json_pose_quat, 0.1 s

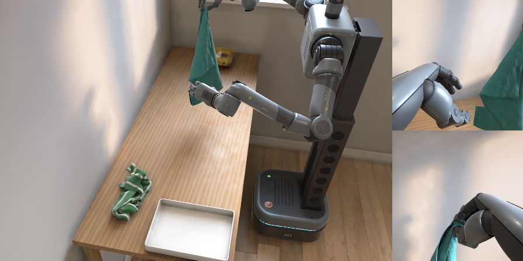R 594 22 581, 46 61 -65, 82 -2 57, 0, tips 17 46 120, 24 58 125, 6 56 124, -13 52 121. L 545 299 352, 8 -83 -56, -95 11 -29, 47, tips 17 -15 124, 26 -78 125, 6 -79 124, -15 -79 121. Base. Camera 393 1519 1208, 12 -74 -66, -99 -16 1
{"right": {"position": [0.594, 0.022, 0.581], "rotation": [0.017, -0.578, -0.700, -0.419], "gripper": 0.000, "thumb": [0.017, 0.046, 0.120], "index": [0.024, 0.058, 0.125], "middle": [0.006, 0.056, 0.124], "ring": [-0.013, 0.052, 0.121]}, "left": {"position": [0.545, 0.299, 0.352], "rotation": [0.248, 0.535, -0.702, 0.399], "gripper": 0.047, "thumb": [0.017, -0.015, 0.124], "index": [0.026, -0.078, 0.125], "middle": [0.006, -0.079, 0.124], "ring": [-0.015, -0.079, 0.121]}, "base": [0.000, 0.000, 0.000]}

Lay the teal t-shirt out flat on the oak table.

{"right": {"position": [0.593, 0.021, 0.581], "thumb": [0.021, 0.069, 0.107], "index": [0.023, 0.039, 0.116], "middle": [0.006, 0.048, 0.120]}, "left": {"position": [0.543, 0.292, 0.334], "rotation": [0.292, 0.567, -0.660, 0.397], "thumb": [0.017, -0.015, 0.123], "ring": [-0.016, -0.079, 0.121]}}
